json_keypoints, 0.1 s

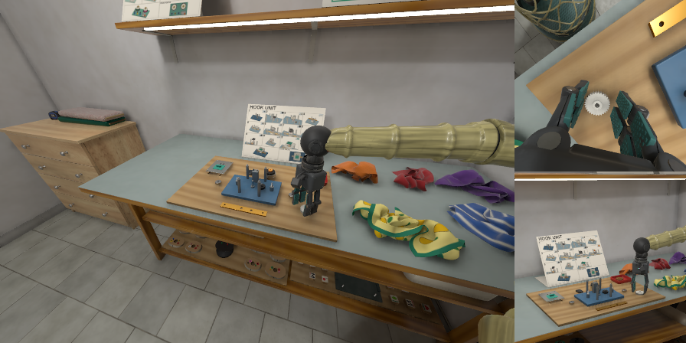R 556 -228 50, -1 0 -100, 95 31 -1, 50. Base. Head -7 32. Camera 139 -12 464, 84 -10 -54, -12 -99 0
{"arm": {"points": [557.0, -227.7, 169.5, 523.0, -238.6, 49.8, 589.2, -217.1, 49.3]}, "base": [0.0, 0.0, 0.000], "head": [-0.123, 0.566]}

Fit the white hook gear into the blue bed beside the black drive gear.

{"arm": {"points": [557.0, -227.3, 156.2, 523.2, -238.0, 36.4, 589.5, -216.5, 36.1]}}
